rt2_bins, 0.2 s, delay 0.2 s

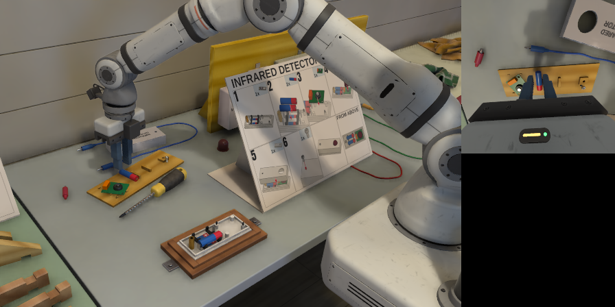R 648 319 45, 0 1 -100, 25 -97 -1, 19. Base. Camera -181 774 631, 62 -60 -51, -66 -74 6

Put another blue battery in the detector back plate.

0 128 128 121 128 127 127 211 128 128 128
